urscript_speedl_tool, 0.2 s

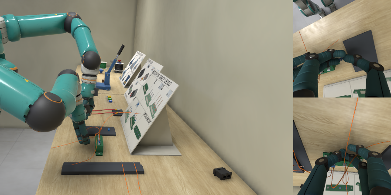R -186 403 983, 26 96 11, -41 0 91, 0, tips 0 2 144, 12 22 145, -12 6 147. L -217 359 1111, -6 100 -3, 26 5 96, 1, tips 0 11 129, 12 -1 128, -12 -13 131. Base. Camera 435, 2 22 98, 100 -9 0

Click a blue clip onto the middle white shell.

speedl(in_tool([-0.021, -0.006, -0.087, -0.05, 0.16, -0.33]), a=5) # right
rq_move(255) # right
set_thumb([0.000, -0.007, 0.005]) # right
set_index([0.000, 0.007, 0.000]) # right
set_middle([0.000, 0.008, 0.003]) # right
speedl(in_tool([0.000, 0.000, 0.000, 0.00, 0.00, 0.00]), a=5) # left
rq_move(255) # left
set_thumb([0.000, 0.000, 0.000]) # left
set_index([0.000, 0.000, 0.000]) # left
set_middle([0.000, 0.000, 0.000]) # left
set_base([0.000, 0.000, 0.00])
